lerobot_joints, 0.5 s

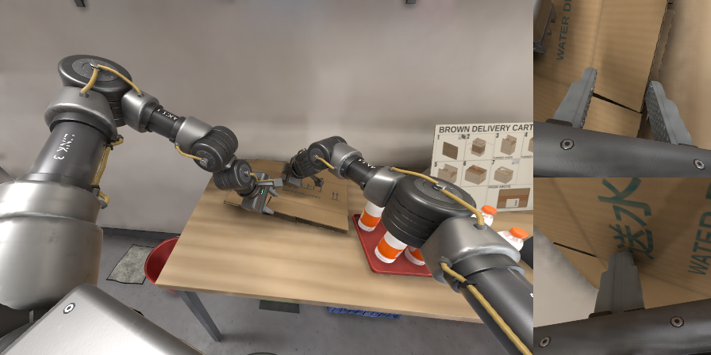R joints 87 -15 -90 43 -48 -10 42, 700 181 30, 47 45 -76, -84 -4 -54, 0. L joints -63 143 52 129 -38 -23 -101, 525 176 55, 49 -31 -81, -86 -4 -51, 49. Torso joints 590. Base. Head 22 39. Camera 127 32 498, 72 30 -62, 38 -92 0
{"right_j1.pos": 86.7, "right_j2.pos": -14.6, "right_j3.pos": -90.2, "right_j4.pos": 42.6, "right_j5.pos": -48.0, "right_j6.pos": -10.4, "right_j7.pos": 42.0, "right_grip.pos": 0, "left_j1.pos": -62.7, "left_j2.pos": 142.6, "left_j3.pos": 52.2, "left_j4.pos": 128.7, "left_j5.pos": -38.5, "left_j6.pos": -23.2, "left_j7.pos": -101.1, "left_grip.pos": 44, "t1.pos": 590.3, "forward.pos": 0.0, "left.pos": 0.0, "turn_left.pos": 0.0, "pan.pos": 22.4, "tilt.pos": 38.7}

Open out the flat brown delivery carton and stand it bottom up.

{"right_j1.pos": 86.4, "right_j2.pos": -15.2, "right_j3.pos": -90.5, "right_j4.pos": 41.4, "right_j5.pos": -48.3, "right_j6.pos": -9.7, "right_j7.pos": 41.7, "right_grip.pos": 0, "left_j1.pos": -67.3, "left_j2.pos": 134.6, "left_j3.pos": 48.7, "left_j4.pos": 121.6, "left_j5.pos": -17.7, "left_j6.pos": -20.2, "left_j7.pos": -124.8, "left_grip.pos": 22, "t1.pos": 590.6, "forward.pos": 0.1, "left.pos": 0.0, "turn_left.pos": 0.0, "pan.pos": 22.4, "tilt.pos": 38.7}
